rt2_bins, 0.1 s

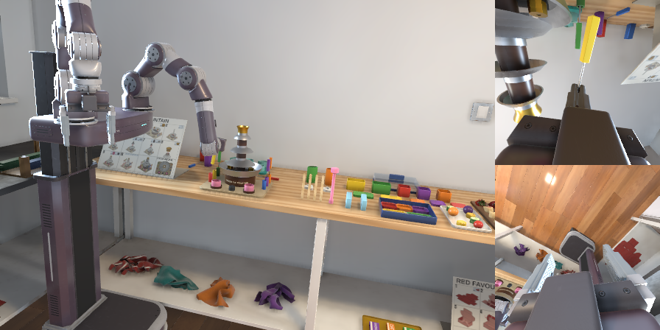R 277 -409 1136, 0 1 -100, -71 -70 0, 94. L 347 366 1008, -21 98 -6, -97 -20 16, 2. Base. Camera 896 -1207 1337, -24 94 -25, 96 26 6

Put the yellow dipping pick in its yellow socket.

0 128 128 128 128 128 128 0 128 132 129 120 138 120 255 128 128 128
